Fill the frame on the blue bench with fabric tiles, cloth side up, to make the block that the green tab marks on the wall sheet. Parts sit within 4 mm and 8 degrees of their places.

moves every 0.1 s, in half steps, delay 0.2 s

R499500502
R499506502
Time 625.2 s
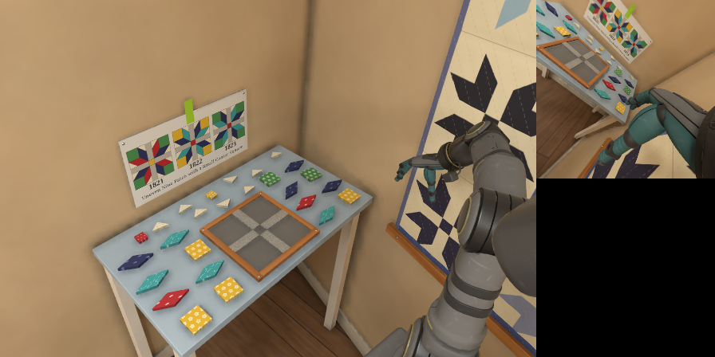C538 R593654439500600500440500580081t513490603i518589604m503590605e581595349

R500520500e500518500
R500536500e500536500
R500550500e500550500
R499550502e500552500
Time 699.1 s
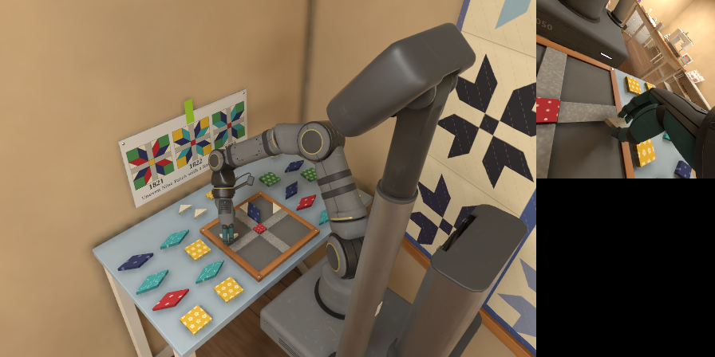C538 R477708447500600500504500400017t512524604i518553605m504554606e533623443

R502510501
R500510500
R500508500
R500506500
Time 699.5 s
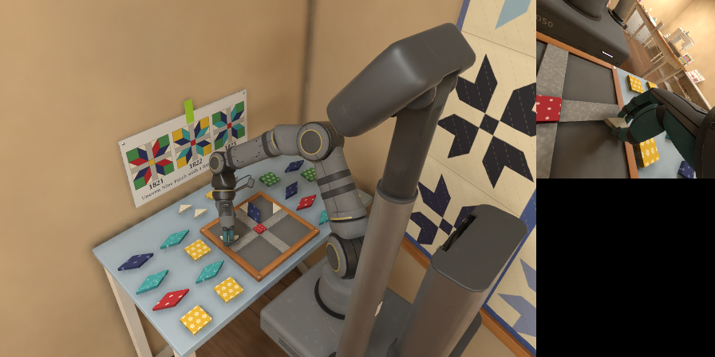C538 R477710447500600500504500400017t512524604i518553605m504554606e533624443

R502506501
hold
R502506501t501507499i499497500m500496499
Rt500502500i500499500m500499500
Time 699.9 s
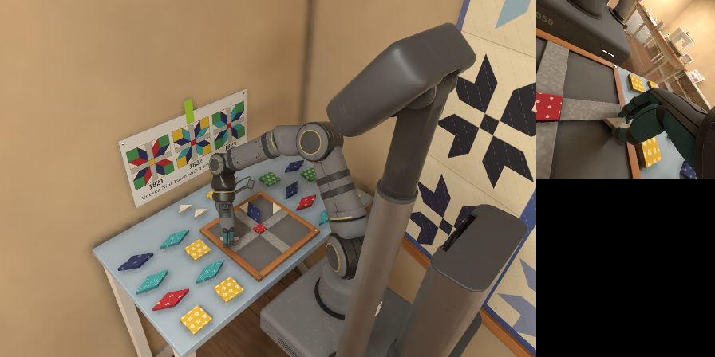C538 R477711447500600500504500400017t512523605i518553605m504554605e533624444

Rt500499500i500501500m500501500
R500500500i500502500m500502500
Rt500499499i500503500m500503500
Rt500498499i500504500m500504500
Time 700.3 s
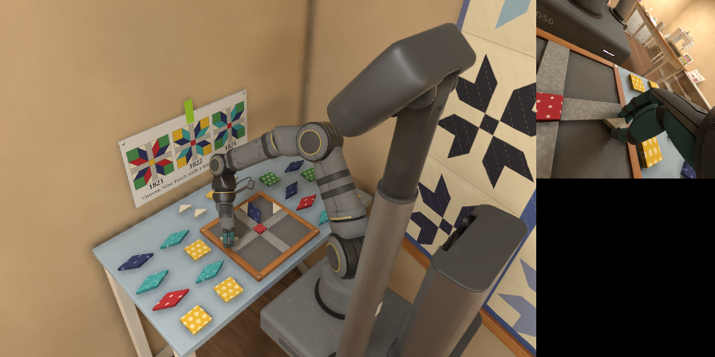C538 R477712447500600500504500400020t512521605i518553605m503554605e533624444

Rt500496500i500505500m500505501
Ri500505500m500505500
Rt500498500m500505500
Ri500501500
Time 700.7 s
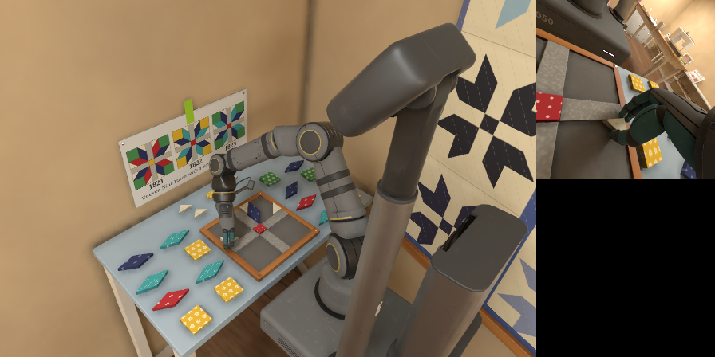C538 R477712447500600500504500400026t512519604i518557605m503557605e533624444

Ri500499500m501503501
hold
Rm501501501
Rm500500501
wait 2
R500488503
R500476506500502500500t500497500i500504500m500504500
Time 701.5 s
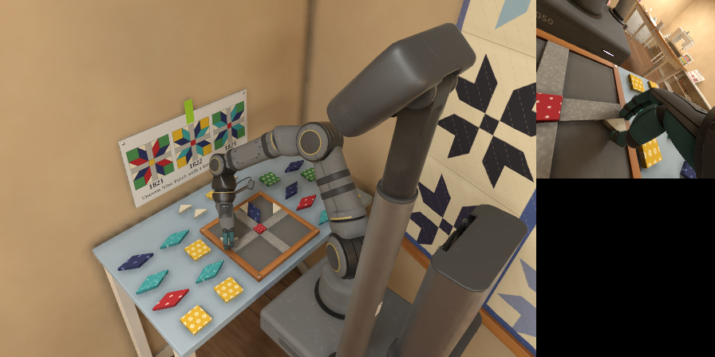C538 R477711447500600500504500400030t512518604i518558605m504561606e533624444

R500466518500512500500t500493500i500509500m500508499
R498468536500524500500
R498478554500536500500m499504499
R497490564500542500500
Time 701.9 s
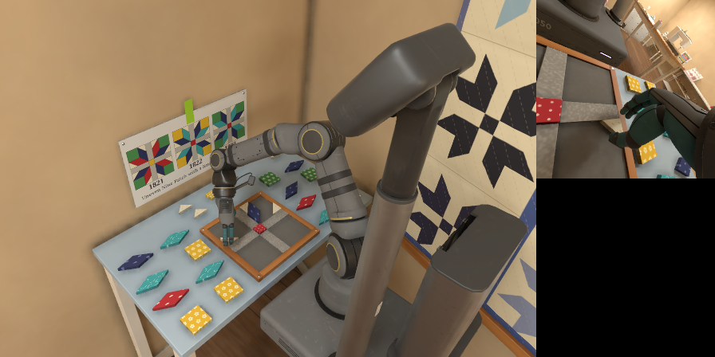C538 R477707449500600500500500400039t512514604i518564605m504566606e534623443

R498496567500544500500i500501500
R498500567500544500500
R498500567500546500500
R499500568500546500500
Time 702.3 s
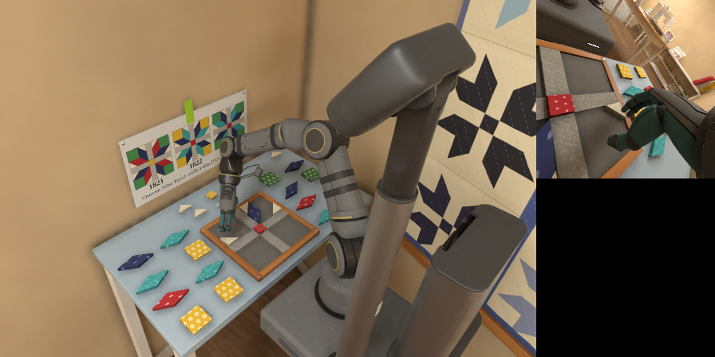C538 R476705460500600500475500403045t512511604i518567605m503568605e536624445

R498500567500546500500
R496498568502546501500
R496498568502546501500
R498500567502546501500
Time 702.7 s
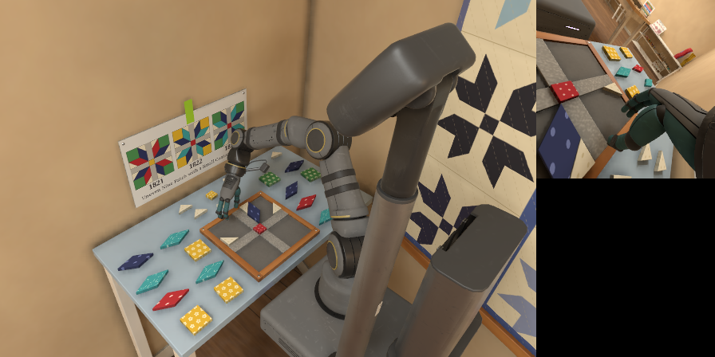C538 R476705472501600500448500415045t512511604i518568605m503568605e538626447

R499500568500544500500
R498500570500546500500
R496500568500546500500
R498500567502546501500
